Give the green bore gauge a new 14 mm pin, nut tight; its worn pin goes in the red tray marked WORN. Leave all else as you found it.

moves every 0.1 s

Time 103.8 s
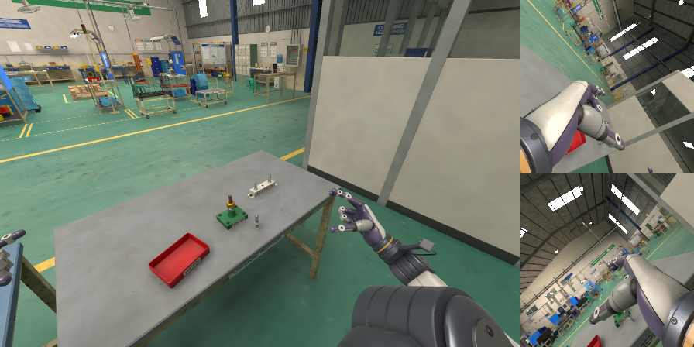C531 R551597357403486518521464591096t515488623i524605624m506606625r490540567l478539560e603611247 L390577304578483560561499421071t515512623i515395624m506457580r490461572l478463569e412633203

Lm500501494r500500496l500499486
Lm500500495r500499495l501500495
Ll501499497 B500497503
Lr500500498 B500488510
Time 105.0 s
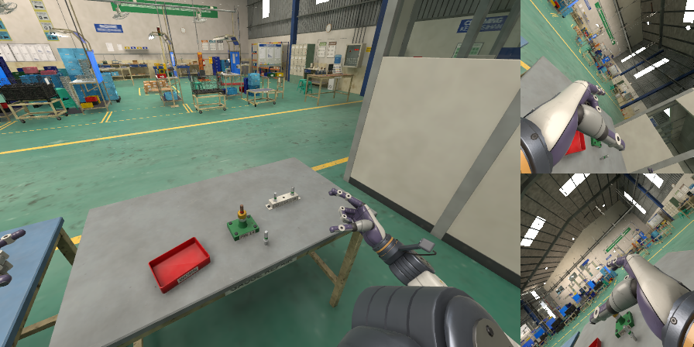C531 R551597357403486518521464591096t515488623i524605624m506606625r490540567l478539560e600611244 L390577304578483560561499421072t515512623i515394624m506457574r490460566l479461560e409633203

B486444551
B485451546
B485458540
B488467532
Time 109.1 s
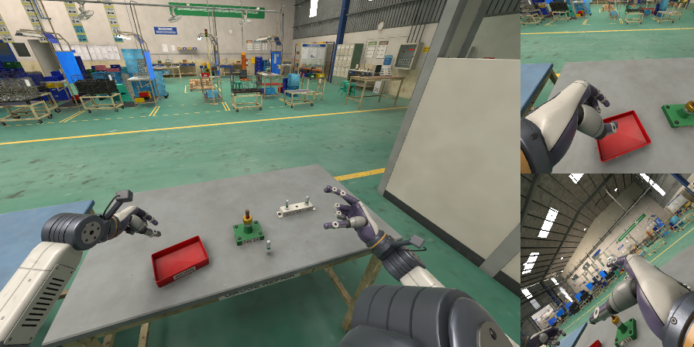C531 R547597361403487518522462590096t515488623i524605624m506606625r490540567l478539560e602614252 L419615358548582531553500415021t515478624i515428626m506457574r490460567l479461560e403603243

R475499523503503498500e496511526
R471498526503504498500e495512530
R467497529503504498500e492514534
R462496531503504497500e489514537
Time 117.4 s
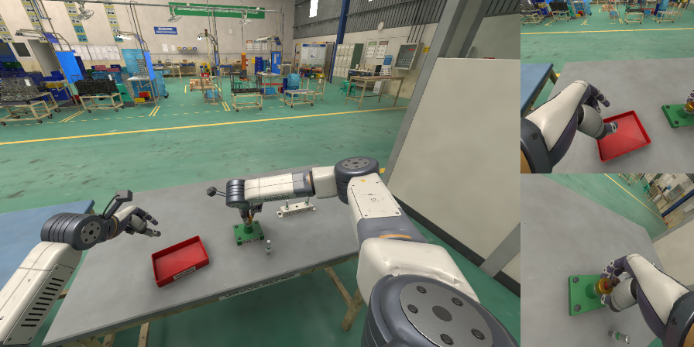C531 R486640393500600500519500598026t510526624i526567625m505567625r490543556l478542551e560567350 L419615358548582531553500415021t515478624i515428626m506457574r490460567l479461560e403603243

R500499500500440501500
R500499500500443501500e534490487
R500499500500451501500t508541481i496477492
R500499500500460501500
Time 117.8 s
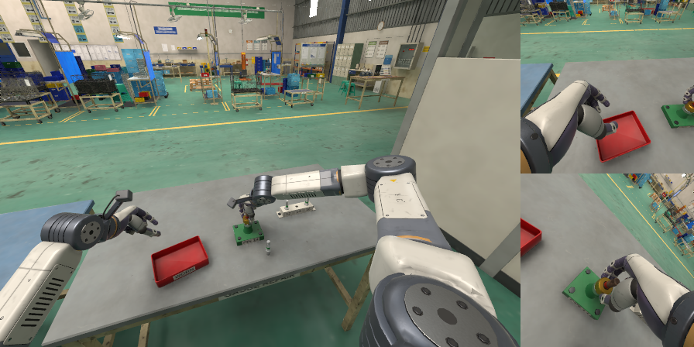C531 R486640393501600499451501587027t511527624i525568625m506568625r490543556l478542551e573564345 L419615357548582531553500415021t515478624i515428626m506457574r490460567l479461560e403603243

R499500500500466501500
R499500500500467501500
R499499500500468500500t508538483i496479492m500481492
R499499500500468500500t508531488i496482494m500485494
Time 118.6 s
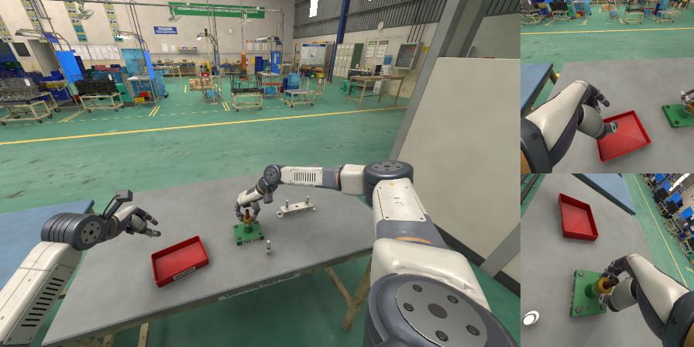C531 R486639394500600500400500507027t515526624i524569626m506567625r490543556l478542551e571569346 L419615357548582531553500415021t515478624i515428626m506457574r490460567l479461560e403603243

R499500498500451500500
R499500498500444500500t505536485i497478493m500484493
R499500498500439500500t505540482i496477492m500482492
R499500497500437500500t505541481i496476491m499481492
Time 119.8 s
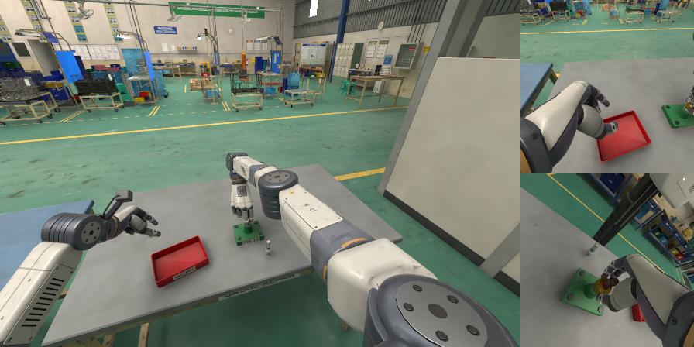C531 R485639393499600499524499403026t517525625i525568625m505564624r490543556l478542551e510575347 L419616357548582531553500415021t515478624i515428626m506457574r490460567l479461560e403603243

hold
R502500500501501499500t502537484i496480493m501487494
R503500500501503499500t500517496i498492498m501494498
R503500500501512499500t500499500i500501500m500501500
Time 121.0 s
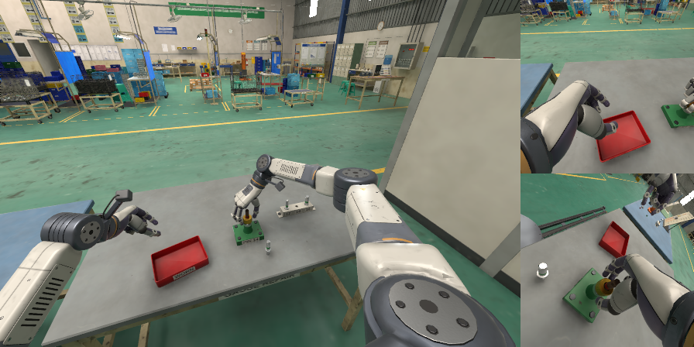C531 R486639393501600500409501458042t516517624i524575625m506574625r490540563l478540556e560574349 L419615357548582531553500415021t515478624i515428626m506457574r490460567l479461560e403603243

R500499500501552501500r500500502
R501499500501547501500r500500502
R500500500500542501500l500500501
R500500500500537501500
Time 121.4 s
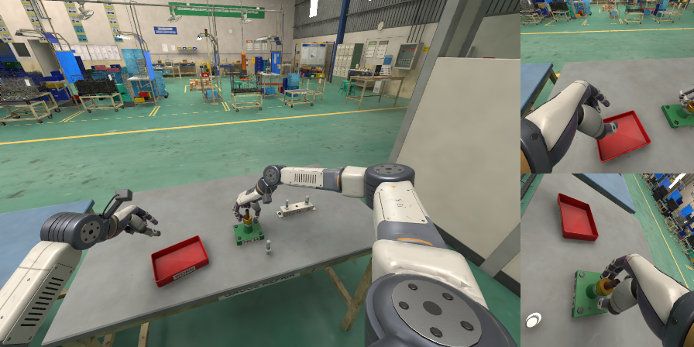C531 R486639393501600499403501523042t515518624i524575625m506575625r490540566l478540558e574568345 L419615358548582531553500415021t515478624i515428626m506457574r490460567l479461560e403603243

R500500500500534500500l500499501
R500499500501533500500e504489499
R499500500500534500500l501499501
R499499500500534501500
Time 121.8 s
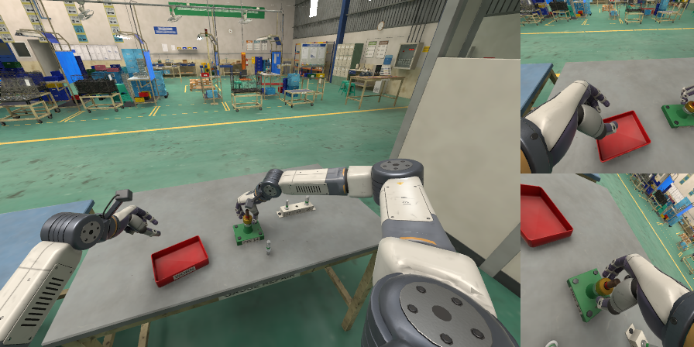C531 R486639393500600499423501564042t515518624i524575625m506575625r490540566l478539560e576565344 L419615358548582531553500415021t515478624i515428626m506457574r490460567l479461560e403603243

R500500500500534500500
R500500500501540500500
R499500501500548500500
R499500501500555500500e467507513
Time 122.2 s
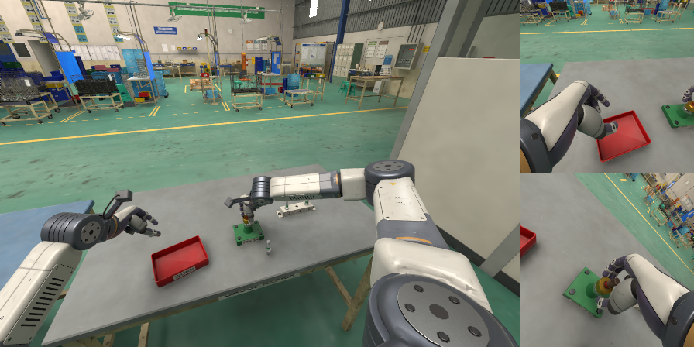C531 R486639393500600499467500594042t515518624i524575625m506575625r490540566l479539560e571567346 L419615357548582531553500415021t515478624i515428626m506457574r490460567l479461560e403603243

R499500501500560499500
R499500500500563499500e448507515
R500501500500564499500
R500500500499565499500
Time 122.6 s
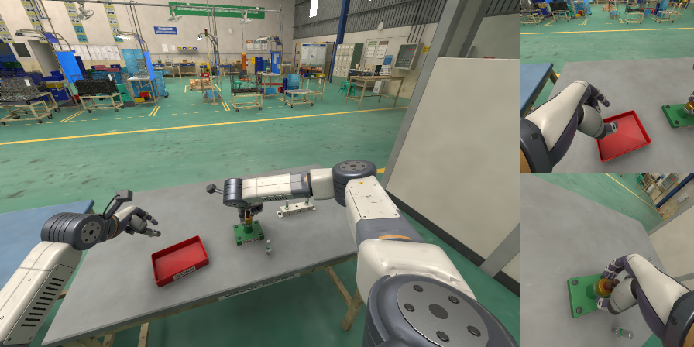C531 R486639394499600500538500592042t515518624i524575625m506575625r490540566l479539560e553570351 L419615357548582531553500415021t515478624i515428626m506457574r490460567l479461560e403603243

R500501499499565499500e445512504
R500501499499564499500
R500501499499564499500
R500501498498560499500e457511495
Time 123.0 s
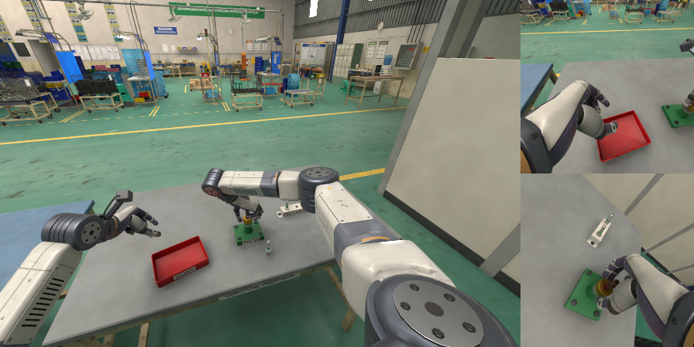C531 R486639394499600501598501518042t515518624i524575625m506575625r490540566l479539560e533576352 L419616358548582531553500415021t515478624i515428626m506457574r490460567l479461560e403603243

R499500499499547500500e467502497
R500500500500531500500
R500499500500515500500
Re496497500
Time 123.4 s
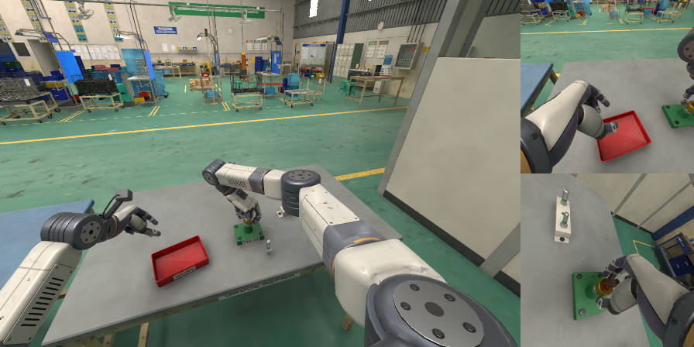C531 R486639393500600500595500470042t515518624i524575625m506575625r490540566l479539560e524576350 L419615357548582531553500415021t515478624i515428626m506457574r490460567l479461560e403603243

hold
R500500500
Rt500503500i500497500m500497500
Rt500504500i500495500m500496500
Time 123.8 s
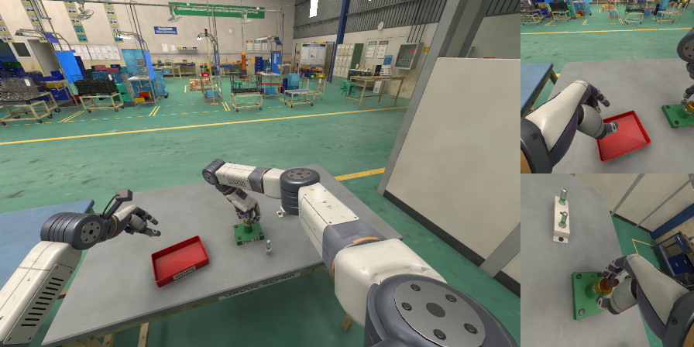C531 R486639393500600500595500470041t515519624i524574625m506574625r490540566l479539560e524575351 L419615357548582531553500415021t515478624i515428626m506457574r490460567l479461560e403603243

hold
Rt499503500i500495500m500496500
R500500500500499500500t499503500i500496500m500496500
R500500500500498500500i499498500m500496500
R500501500500497500500t500502500m500499500
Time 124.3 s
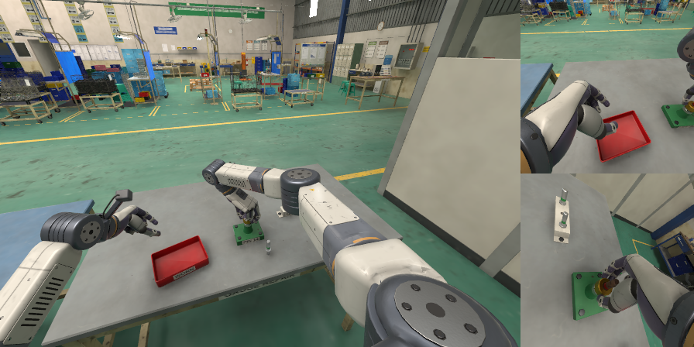C531 R486639393500600500596500471032t515522624i524569625m506569625r490540566l479539560e524575351 L419615358548582531553500415021t515478624i515428626m506457574r490460567l479461560e403603243

R500501500500489500500t501512498i499494499m500496499r500500498l500501498
R500500500500479500500t502521495i499489497m500492497r500500497l500500497
R500500500500462500500t502524493i499487497m500490496r500500497l501500497
R500500501500447500500i498487496r500500497l501500497e535489504
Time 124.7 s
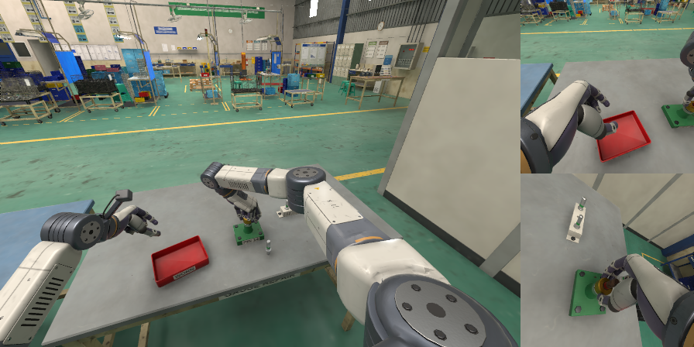C531 R486639393500600500600500499029t515525624i524569625m506568625r490540563l479539557e529574352 L419615357548582531553500415021t515478624i515428626m506457574r490460567l479461560e403603243

R500500501500439500500t502524493i498485496m499488496r500500497
R500500501500437500500r500500497l500500498e547484501
R500500500500436500500r500500497l500500498
R500500500500435500500
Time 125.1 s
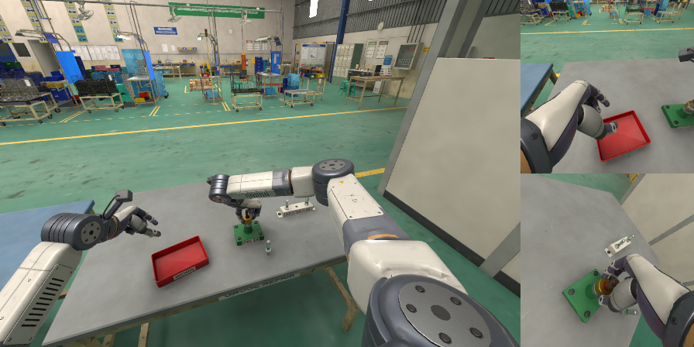C531 R486639394500600500566500575028t515524624i524568625m505567625r490540560l479539554e547569352 L419615358548582531553500415021t515478624i515428626m506457574r490460567l479461560e403603243

R499500500500436500500t502525492i498486496r500501497l500501498e556489490
R499500499500437501500
R499500499500439501500
R500500499500442501500r499501499l500501499e539490486
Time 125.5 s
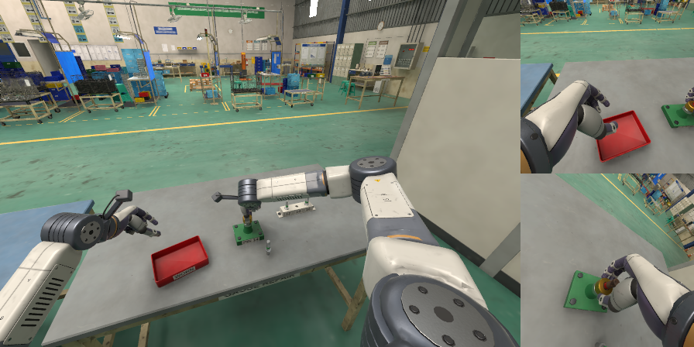C531 R486639393501600500485500599028t515525624i524568625m505567625r491541557l479540552e567566348 L419615357548582531553500415021t515478624i515428626m506457574r490460567l479461560e403603243

R500500499500450501500
R500500499499458501500
R499500499499464500500r500501499l500501499
R500500499499467500500
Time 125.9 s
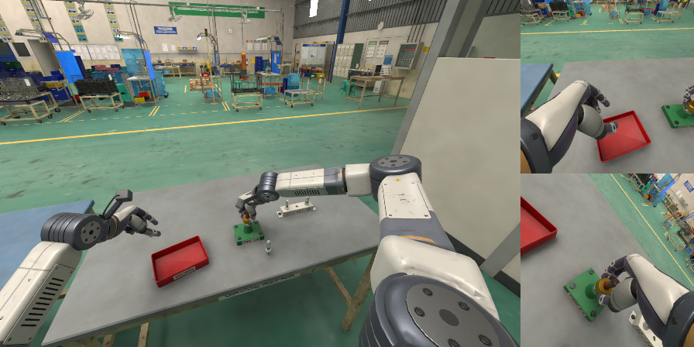C531 R486639393501600500435501576028t515525624i524568625m505568625r490542557l478541551e575563345 L419615357548582531553500415021t515478624i515428626m506457574r490460567l479461560e403603243

R500500499499468501500
R500500499499468501500
R500500499500468500500
R499500499499468500500
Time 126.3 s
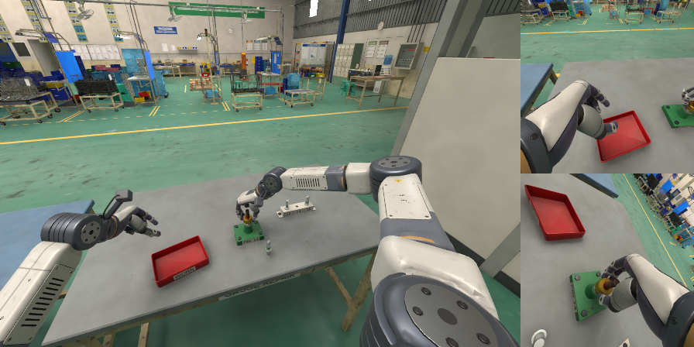C531 R487639393501600501406500535028t515525624i524568625m505568625r490542556l478542551e575564345 L419615357548582531553500415021t515478624i515428626m506457574r490460567l479461560e403603243

R499500499499465500500e486519505
R499500499499459500500e481527505
R500500499499454501500
R500500499499447500500
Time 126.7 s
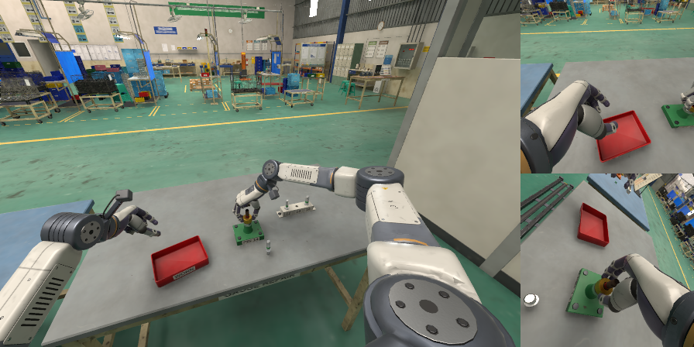C531 R486639393500600500402500482028t514525624i524568625m505568625r490542556l478542551e567572347 L419615357548582531553500415021t515478624i515428626m506457574r490460567l479461560e403603243

R500500499500440500500
R500500499500437500500
R500501499500436500500e418498508
R500501499500436499500
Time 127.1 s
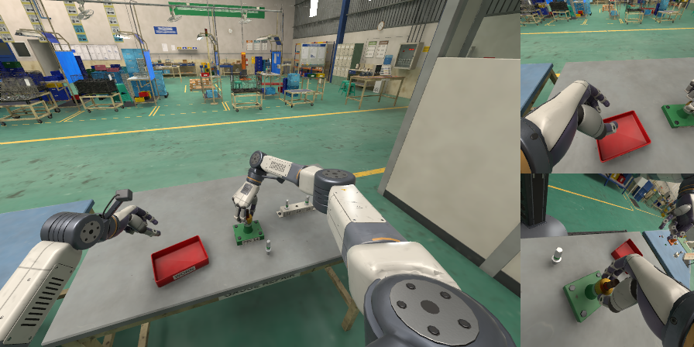C531 R486639393499600500448499415028t514524624i524568625m505567625r490542556l478542551e540576352 L419615357548582531553500415021t515478624i515428626m506457574r490460567l479461560e403603243

R500500499501436499500
R500500499500446499500
R500500500500460498500
R501500500501476498500
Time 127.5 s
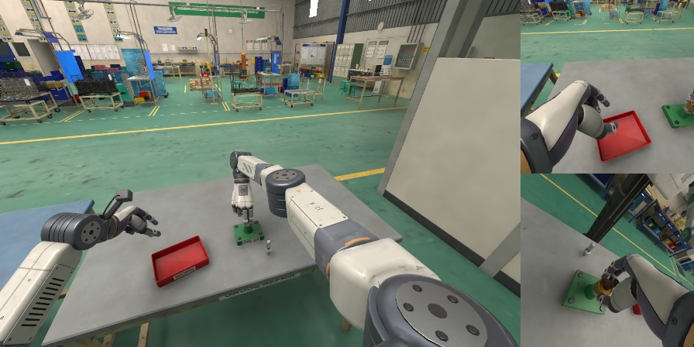C531 R486639393499600499518499402028t515524624i524567625m505566625r490542556l478542551e513575348 L419615357548582531553500415021t515478624i515428626m506457574r490460567l479461560e403603243

hold
R501500500t500526492r500501500
hold
hold
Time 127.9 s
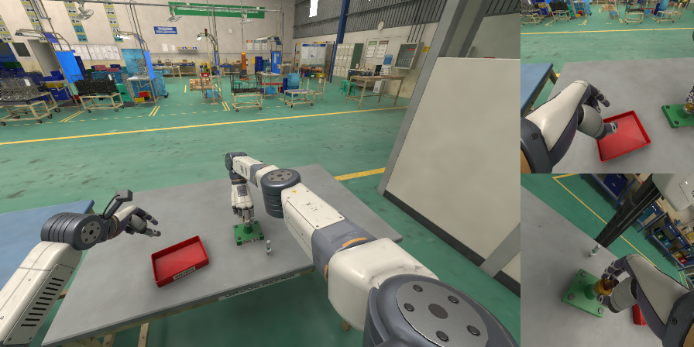C531 R486639393499600499527499404028t515524624i524567625m505566625r490543556l478542551e512575348 L419615357548582531553500415021t515478624i515428626m506457574r490460567l479461560e403603243

Rt500516496i499492498m500494498
R501500500500503499500t500503500i500499500m500499500
R500500500500512499500t500498500i500502500m500502500
R500500501501524499500t500497500i500504500m500504500
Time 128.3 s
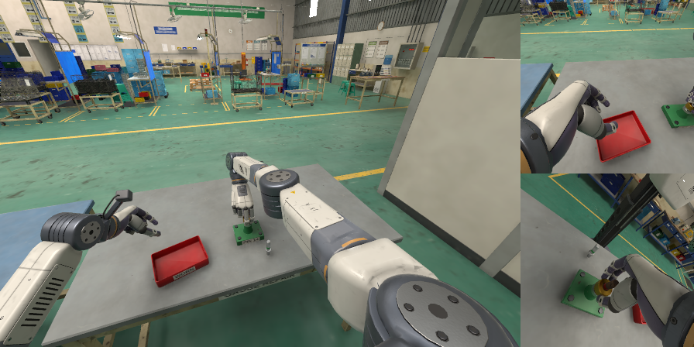C531 R486639393500600499521499402031t515521625i524568625m505567625r490543556l478542551e511575348 L419615357548582531553500415021t515478624i515428626m506457574r490460567l479461560e403603243

R501501501501541499500t501496500i500507500m500507500r500499501l500499501e550499511
R502501502501555500500r500500503
R503500501500563500500t500499500m501504500r500499504l501498505e586499507
R502498501500566501500r500499503l501499503
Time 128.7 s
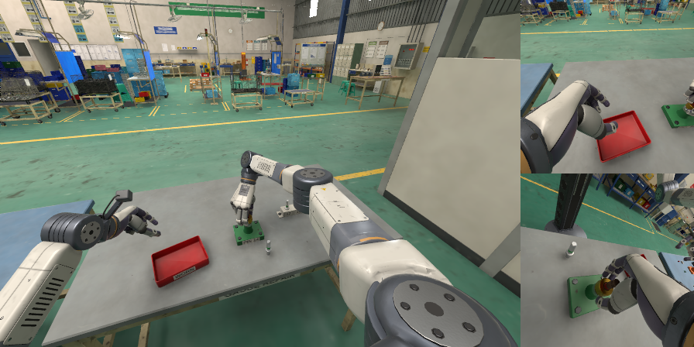C531 R486640393501600500456501410042t515518625i524575625m506574625r490543559l478541553e535575352 L419615357548582531553500415021t515478624i515428626m506457574r490460567l479461560e403603243

R501498500500566501500r500498506l501499505
R500498500501565501500t500501500l500499504e576491487
R499498500501560501500r500499504l500499504
R500499499500553502500e546483487
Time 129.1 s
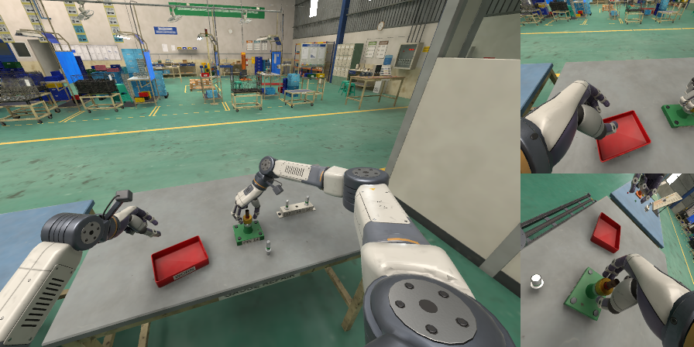C531 R486639394502600500403502475041t515519624i524575625m506575625r490540565l478539558e564572348 L419615357548582531553500415021t515478624i515428626m506457574r490460567l479461560e403603243

R500499499500548502500r500500501
R500500500501542501500
R499500500501536501500
R499500499500534500500
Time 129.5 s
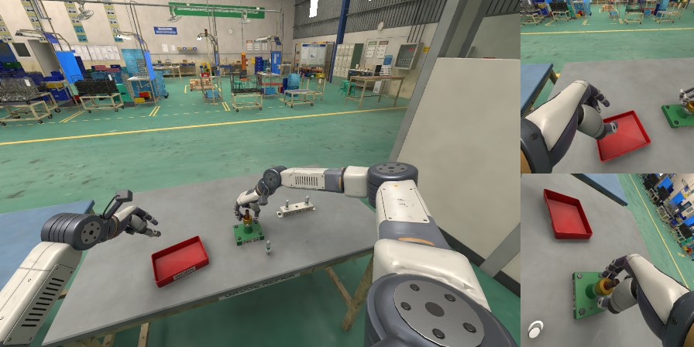C531 R486639394501600500404501528041t515519624i524575625m506575625r490540566l478539559e575567345 L419615358548582531553500415021t515478624i515428626m506457574r490460567l479461560e403603243

R500499499500534500500
R500500499500534500500e501495500
R500500500500534501500
R499500501501534500500
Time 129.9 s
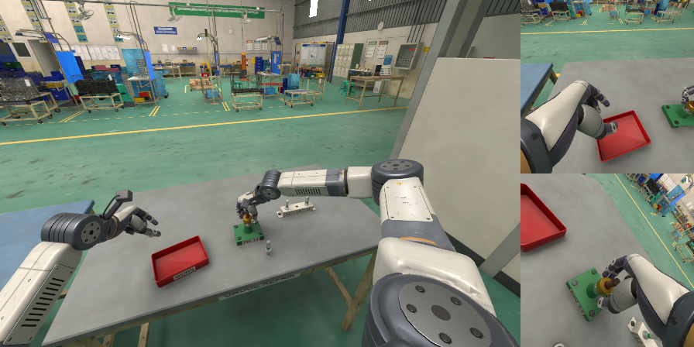C531 R486639393500600499430501571041t515519624i524575625m506575625r490540566l478539559e576566344 L419615358548582531553500415021t515478624i515428626m506457574r490460567l479461560e403603243

R499500501500541500500
R499500501500549500500e477505510
R499500501500556500500
R499500500500560499500e454506516
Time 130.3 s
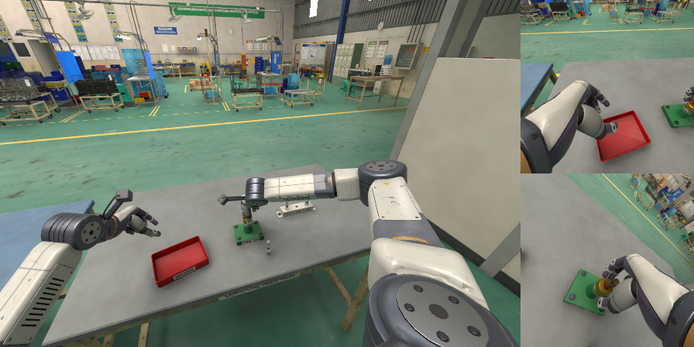C531 R486639393499600499486501599041t515519624i524575625m506575625r490540566l478539559e568568347 L419615358548582531553500415021t515478624i515428626m506457574r490460567l479461560e403603243

R500500500500563499500
R500500500500565499500
R500501500499565499500e444511508
R500501499499565498500
